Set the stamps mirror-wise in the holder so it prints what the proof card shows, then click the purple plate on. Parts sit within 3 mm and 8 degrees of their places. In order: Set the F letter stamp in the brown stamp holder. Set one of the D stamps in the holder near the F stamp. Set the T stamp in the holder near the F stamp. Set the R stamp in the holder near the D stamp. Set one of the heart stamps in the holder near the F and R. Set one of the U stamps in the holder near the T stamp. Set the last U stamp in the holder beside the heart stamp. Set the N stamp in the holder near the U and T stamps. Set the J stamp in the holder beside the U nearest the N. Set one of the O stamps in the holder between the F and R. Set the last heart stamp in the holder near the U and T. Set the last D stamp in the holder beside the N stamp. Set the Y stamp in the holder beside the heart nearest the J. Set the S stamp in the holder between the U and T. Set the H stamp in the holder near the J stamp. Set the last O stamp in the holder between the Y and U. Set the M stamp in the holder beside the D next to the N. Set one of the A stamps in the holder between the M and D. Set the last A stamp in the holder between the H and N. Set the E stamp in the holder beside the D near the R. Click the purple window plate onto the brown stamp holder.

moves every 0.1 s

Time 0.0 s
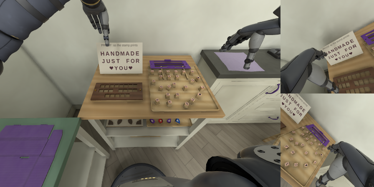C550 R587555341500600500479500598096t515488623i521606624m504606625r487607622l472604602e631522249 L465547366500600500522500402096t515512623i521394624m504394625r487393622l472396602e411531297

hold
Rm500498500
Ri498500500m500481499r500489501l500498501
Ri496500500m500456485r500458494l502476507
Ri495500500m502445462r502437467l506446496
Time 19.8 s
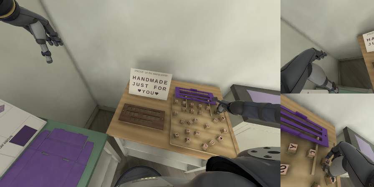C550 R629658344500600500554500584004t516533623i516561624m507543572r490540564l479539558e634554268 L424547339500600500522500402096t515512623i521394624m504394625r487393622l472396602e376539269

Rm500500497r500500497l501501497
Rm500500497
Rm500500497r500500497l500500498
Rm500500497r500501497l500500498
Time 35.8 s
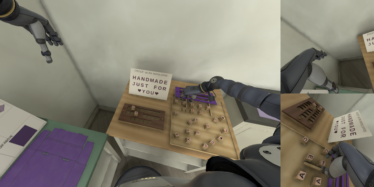C550 R578652362500600501406500535015t515526624i515569625m507543573r490540566l479539560e623573287 L424547339500600500522500402096t515512623i521394624m504394625r487393622l472396602e376539269

R499509501t500503500
R498512501t500502500i500498500
R499512500499499500500t500504499i501496499l500500499
R500511500t500502500i500498500l500501500
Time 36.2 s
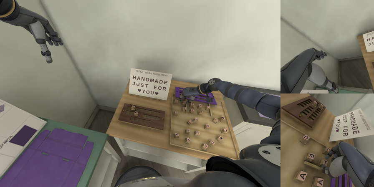C550 R578656362500600500406500534011t515529624i515566625m507543574r490540566l479539560e622575288 L425547339500600500522500402096t515512623i521394624m504394625r487393622l472396602e376539269

R500508500t500503500i500497500l500501500
R500504500501500500500i500498501l500500501
Rt499502501i500496501
R500505500t499503500i500496500m500500501
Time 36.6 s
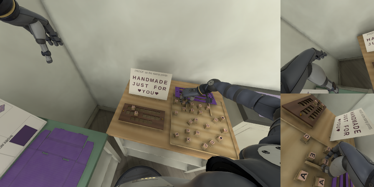C550 R578657363500600500406500534008t515530624i516563626m507543574r490540566l479539560e621576289 L425547339500600500522500402096t515512623i521394624m504394625r487393622l472396602e376539270

R500504500t500504500i501494499
R500501500t499501500i500497499
R500496500t500508498i501491498m500500499r500500499l500500499
R498483499500501501500t501515495i502486495m500500497r500500497l501500497
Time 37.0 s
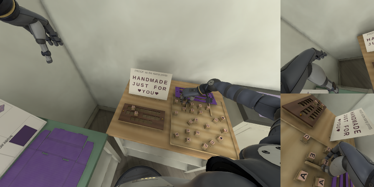C550 R578656362500600500406500534006t515530625i516560626m507543574r490540566l479539560e622576288 L424547339500600500522500402096t515512623i521394624m504394625r487393622l472396602e376539269

R493470497500504500500t502518494i503483494
R480469492499512500500m500500497r500500497l501500497
R467476487498520500500t502517495i503483494m500500497r500500497l501500497
R461487486498523500500m500500497r500500497
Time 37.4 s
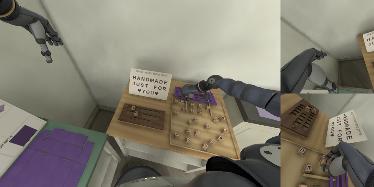C550 R570645359500600499413501549004t515532624i516559626m507543570r490540562l479539556e626569285 L424547339500600500522500402096t515512623i521394624m504394625r487393622l472396602e376539269

R462496487497523501500m500500497r500500497l500500498
R463499488496522502500m500500497r500500497l500500498
R462500487496522502500
R459500485496524502500m500500497r500501498l500501498e492519505
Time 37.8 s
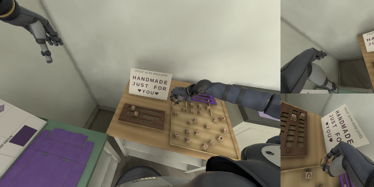C550 R553644353498600494434503575004t515532624i516559626m507544567r491540559l479539553e625569285 L424547339500600500522500402096t515512623i521394624m504394625r487393622l472396602e376539269

R457500485496526503500e487533504
R455500484496529503500e480545504
R446500481496535504500m500501498r499501499l500501499e467557508
R439500479496539506500
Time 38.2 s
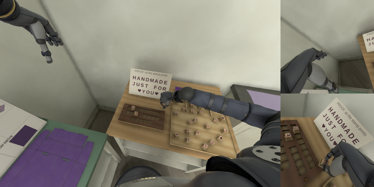C550 R532644345489599490471506595005t515532624i516559626m507544564r490541557l479540552e616588288 L424547339500600500522500402096t515512623i521394624m504394625r487393622l472396602e376539269

R439503479497538507500
R447507481497533506500m500501499r500502499l500501499
R463513485498524504500
R479516491499514502500
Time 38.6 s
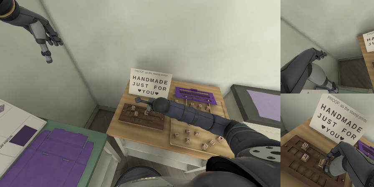C550 R510647337476597494518510598005t515532624i516559626m507545563r490543556l478542551e594609290 L425547339500600500522500402096t515512623i521394624m504394625r487393622l472396602e377539269

R491513496
R498508499500501500500
hold
R500501500
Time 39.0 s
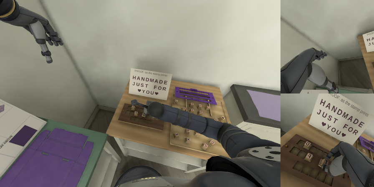C550 R507651336475597495523510597005t515532624i516559626m507545563r490543556l478542551e590612289 L424547339500600500522500402096t515512623i521394624m504394625r487393622l472396602e376539269

hold
hold
R501500500
R502501501500501500500
